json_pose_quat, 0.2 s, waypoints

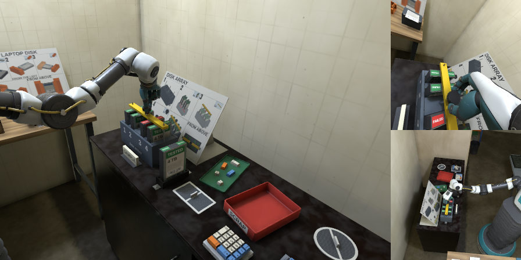R 647 -406 200, 0 0 -100, 92 40 0, 29, tips 15 26 124, 23 71 126, 5 69 125, -10 40 61, -21 39 56. Base. Camera -205 -880 638, 84 26 -48, 32 -94 6
{"arm": {"position": [0.647, -0.406, 0.200], "rotation": [0.002, 0.549, 0.836, -0.002], "gripper": 0.029, "thumb": [0.015, 0.026, 0.124], "index": [0.023, 0.071, 0.126], "middle": [0.005, 0.069, 0.125], "ring": [-0.010, 0.040, 0.061], "little": [-0.021, 0.039, 0.056]}, "base": [0.000, 0.000, 0.000]}

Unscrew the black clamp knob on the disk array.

{"arm": {"position": [0.646, -0.405, 0.199], "rotation": [-0.002, 0.533, 0.846, 0.002], "gripper": 0.035, "thumb": [0.016, 0.023, 0.124], "index": [0.023, 0.076, 0.126], "middle": [0.005, 0.073, 0.125], "ring": [-0.010, 0.040, 0.062]}}
